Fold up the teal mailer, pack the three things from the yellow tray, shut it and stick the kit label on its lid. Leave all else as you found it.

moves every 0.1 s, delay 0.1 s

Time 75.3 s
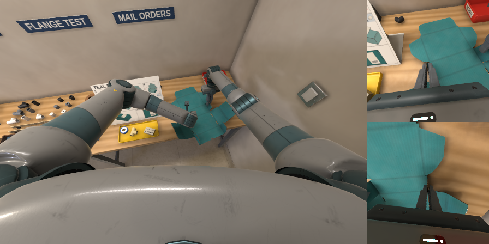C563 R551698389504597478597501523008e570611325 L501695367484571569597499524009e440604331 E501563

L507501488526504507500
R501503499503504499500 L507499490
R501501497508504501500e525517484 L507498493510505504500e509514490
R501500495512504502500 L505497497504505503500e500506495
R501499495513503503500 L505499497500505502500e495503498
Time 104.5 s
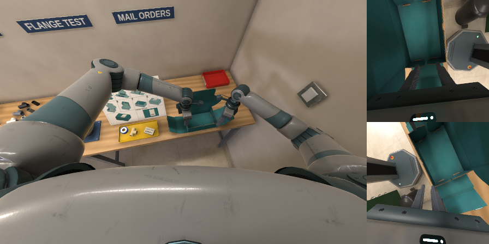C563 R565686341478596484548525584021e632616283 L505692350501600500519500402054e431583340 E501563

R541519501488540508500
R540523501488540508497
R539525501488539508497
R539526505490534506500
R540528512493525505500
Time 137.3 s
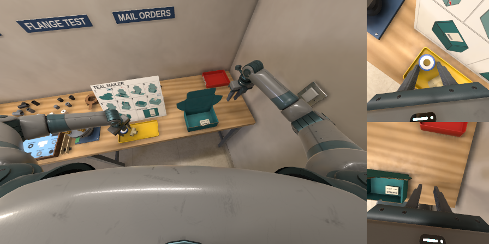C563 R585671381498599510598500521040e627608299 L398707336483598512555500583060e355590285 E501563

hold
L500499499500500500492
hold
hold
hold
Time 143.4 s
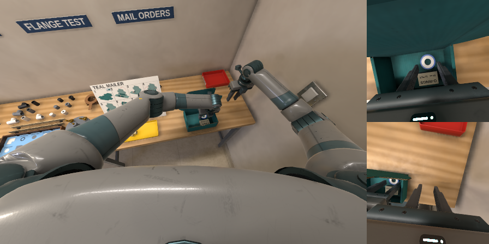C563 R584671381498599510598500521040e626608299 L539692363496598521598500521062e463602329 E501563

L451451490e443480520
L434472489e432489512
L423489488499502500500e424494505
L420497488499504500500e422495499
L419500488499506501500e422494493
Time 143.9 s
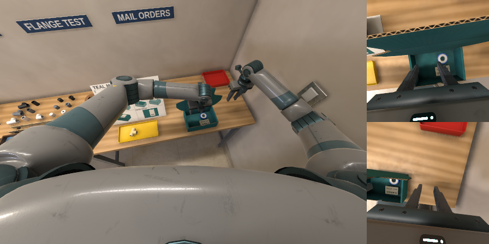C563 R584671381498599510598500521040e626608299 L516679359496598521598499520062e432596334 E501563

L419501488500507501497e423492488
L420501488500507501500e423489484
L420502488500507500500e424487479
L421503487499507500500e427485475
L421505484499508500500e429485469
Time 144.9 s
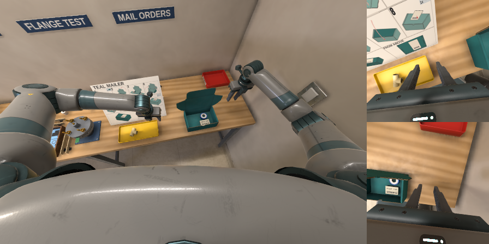C563 R584671381498599510598500521040e627608299 L444686345501598521600500496056e369585308 E501563

L427517472500507500500e453482451
L428517472500506500500
L432516474500505501500
L453511481
L477505490
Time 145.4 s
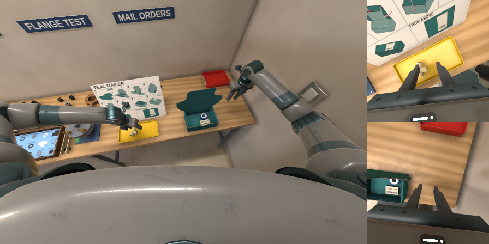C563 R585671381498599510598500521040e627608299 L415693333503598521599500487056e352578287 E501563

L495501497500500500500
hold
hold
hold
hold
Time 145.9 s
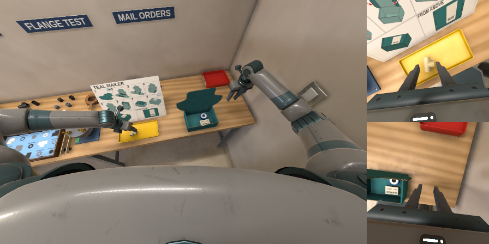C563 R584671381498599510598500521040e626607299 L413694333503598521599500487056e351578286 E501563

hold
hold
L502499500
hold
hold
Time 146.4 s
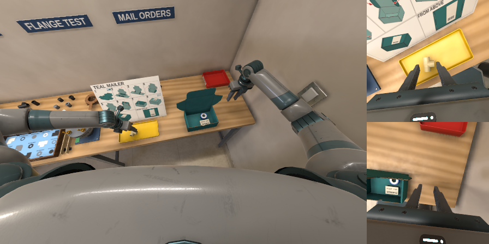C563 R585671381498599510598500521040e627608299 L413694333503598521599500487056e351578286 E501563

hold
L501509499500501500500
L501518499
L502526500500502500500
L502525500500502500500
L501523500
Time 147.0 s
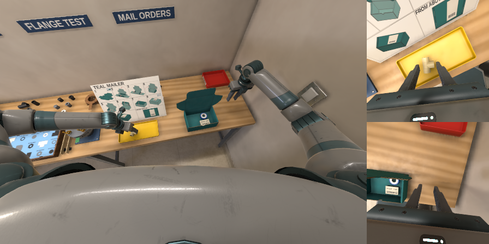C563 R585671381498599510598500521040e627608299 L414700333503598520599500485056e353582288 E501563

L501518499e508510507
L500511499e506506506
hold
hold
hold
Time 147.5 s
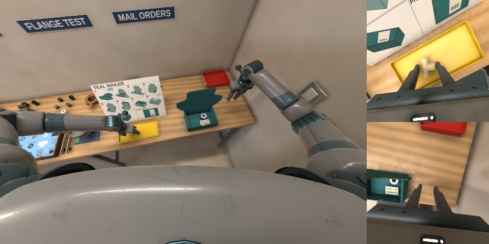C563 R584671381498599510598500521040e627608299 L414707333503598520599500485056e355585289 E501563

L501499499500500500492
hold
L501499499500500500492
L500499499500500500492
L500499499500500500492
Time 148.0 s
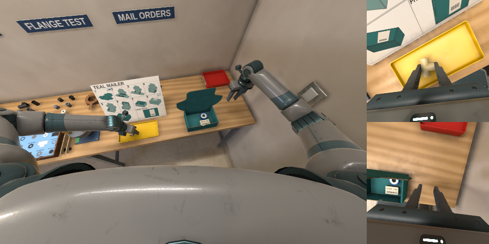C563 R585671381498599510598500521040e627608299 L414707333503598520599500484042e355585289 E501563

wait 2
L500499499500500500492
L500492499
L500479499
L501468499
L501462499
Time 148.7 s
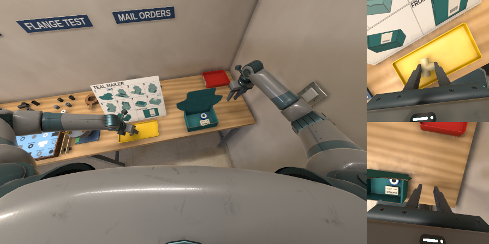C563 R585671381498599510598500521040e627608299 L414699333503598520599500485042e353582288 E501563

L501468499
L500481499
hold
hold
L500499499
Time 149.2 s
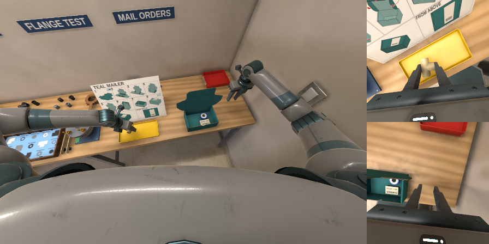C563 R585671381498599510598500521040e627608299 L414693333503598520599500484042e351578286 E501563

hold
L515497502501498500500e508503513
L541495508501495500500
L565492515500491500500
L576491518500490501500
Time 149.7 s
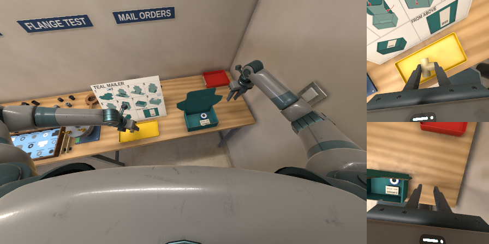C563 R585671381498599510598500521040e627608300 L429692337502598521600500492042e357581294 E501563

L579490518500489500500e553527552
L579490517500489500500e558525550
L578490517500489500500e562524547
L577490517500490500500e566522543
L577490517501490500500e569520540
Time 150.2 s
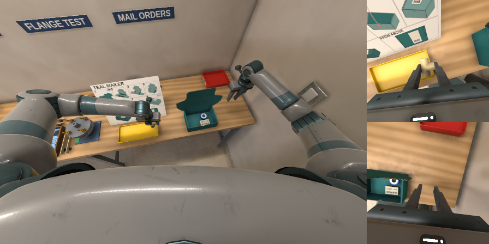C563 R584671381498599510598500521040e627608299 L463688345498598520600500508042e382593315 E501563

L577490517501490499500e572516536
L578490517501490499500
L578490518501492499500
L578490518e577507523
L577490517500498500500e577503519
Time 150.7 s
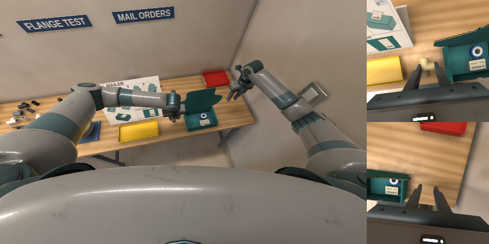C563 R584671381498599510598500521040e626607299 L494684352496598520598500520042e415599329 E501563

L574498517e576503513
L569513515e573509504
L553535511e561518494
L531556506e543527484
L511559502e525528482
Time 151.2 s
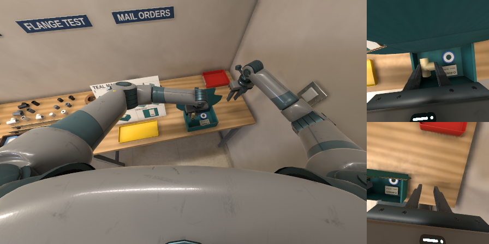C563 R584671381498599510598500521040e626608299 L522697359495598519598501521042e444604330 E501563

L500543500
L497524499
L497513499
L498509498
hold
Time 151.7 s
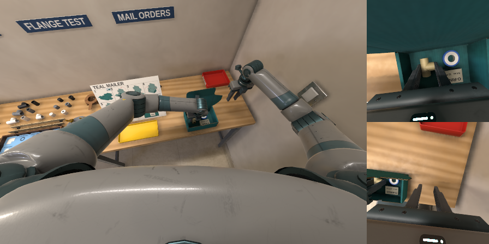C563 R584671381498599510598500521040e626607299 L522706359496598520598500521042e448610326 E501563

L499501499500500500511
hold
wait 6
L498499499
hold
hold
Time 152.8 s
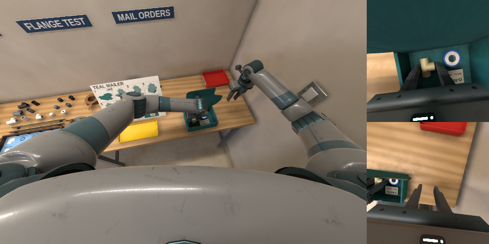C563 R584671381498599510598500521040e626607299 L522707359495598520598500521053e447611326 E501563

hold
R481486491499490499510 L499474498
R463473483497480498520 L499450498e489478515
R449462477496472497500 L498431498499503500500e485467521
R447461478495471497510 L495430497497508500508e484463522
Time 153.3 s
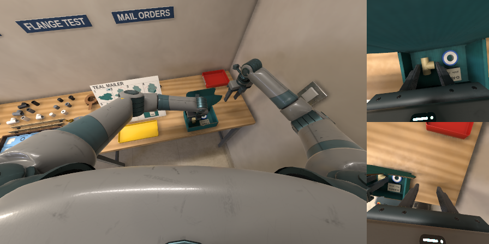C563 R576666377498600508594499535060e624606302 L521697359496598520598500520053e443605330 E501563

R449464489495471497500 L489432497494517501500e478459522
R453471503495472498500 L480436497491525501513
R466494518496478498500 L471439498489530501500
R480521526498486499500 L466442499488531501504
R491546521 L463446506489528501500
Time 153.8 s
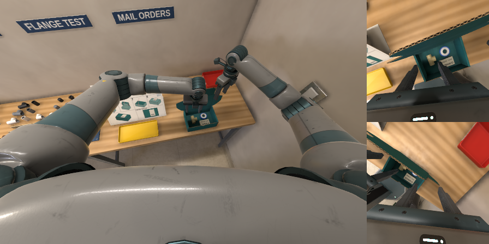C563 R557657379500600500571500570070e612602315 L513665358500600509599501484072e430587338 E501563

R498554510500498500503 L465454515491523501500
R500542501 L473481527494515501500
L482512533
L490543525e509517496
L496555514e512526493
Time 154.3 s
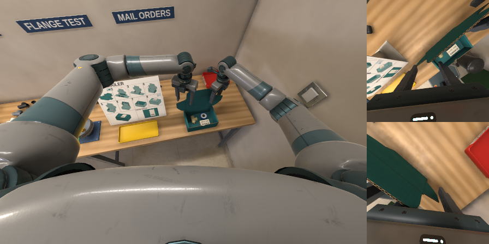C563 R556672382500600500570500572073e608607314 L503659368500600500593500463072e424581339 E501563

L498544503e510522494
L499523499
hold
hold
hold
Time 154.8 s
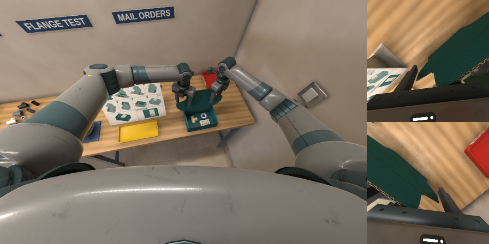C563 R556672381500600500570500571073e608607314 L502673370500600500593500463072e425586337 E501563

hold
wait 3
R498498499
hold
hold
hold
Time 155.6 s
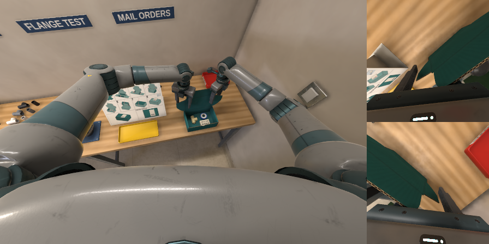C563 R556672382500600500570500571073e608607314 L502673370500600500593500463072e425586337 E501563

R501499498500510500500 L499498498500490500500
R503499497500520500495 L499498498500480500496
R503500495500525500500e499504498 L499498496500475500500
R502499494500524500496 L499499495500476500500
R502499493500522500500 L499499493500478500500
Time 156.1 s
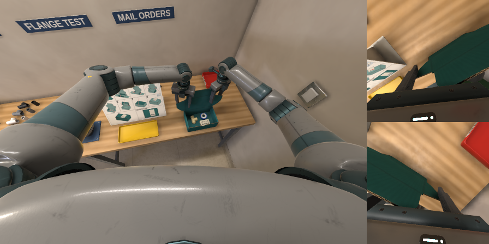C563 R557672380500600500586500551065e608608312 L502672369500600500599500488068e425588337 E501563

R501499493500521500500 L500499492500479500495
R501499493500521500500 L501499492500479500500
R500499492500521500495 L502499493500479500497e502503499
R499499491500521500500 L502499493500479500500
R498499491500521500496 L504499492500478499496
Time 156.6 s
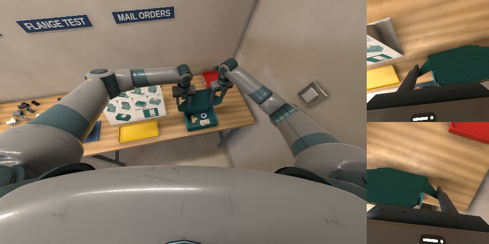C563 R557672378500600500598500521060e609611310 L503672366500600500598500520060e425590336 E501563

R497498490500522500500 L505499491500478499500
R495498490500522500490 L507498491500478499490
R494498490500522500500 L507498493500479500500
R494499491500519500496 L508499494500481500496
R496499495500511500500 L505499496500489500500
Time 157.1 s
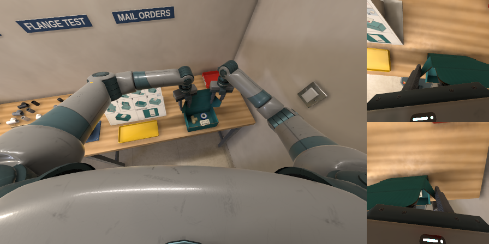C563 R556672374500600500600500491042e608616307 L505672363500600500588500548043e426594334 E501563

R498500498501501500504 L500499499500499500504
R501499503506491500500 L495499502500510500500
R504499505512485501507 L491499503500516500510
R505499505515483501500 L491499503500518500500
R506499504516484502504 L491499502500516500504
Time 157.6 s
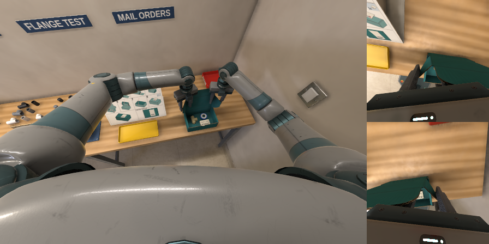C563 R557672375499600509600501497053e612616303 L505672364500600500591500542054e425593334 E501563

R507499502516487501500 L489499497500514500500e491493501
R510499501517490501500 L485499493500512500500
R512499499517492501500 L482499489500512500500
R512499497518493501495 L482499489500510500494
R511498497516494501500 L490499493
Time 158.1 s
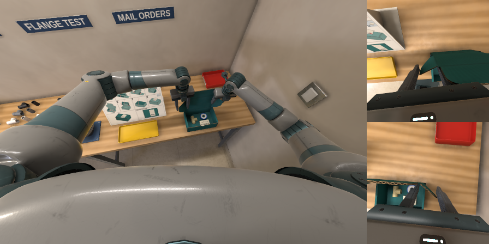C563 R561673376493593535599501517054e624617290 L498672362500600500598500521054e419591334 E501563

R508498497513495501500 L498499498500501500500
R505498499508497501500
L501499500500498500500
L500499500
L499499499
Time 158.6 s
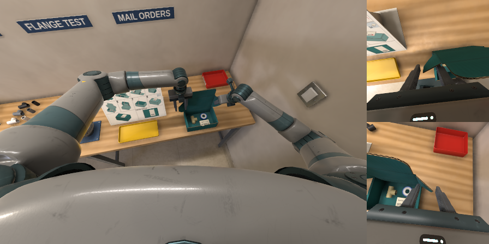C563 R564672376490588546598500521053e629618283 L498672362500600500598500521052e418591334 E501563

hold
hold
hold
hold
R494500496500502500500 L505500501500502500500
R490500493500503500500 L510500502500503500500
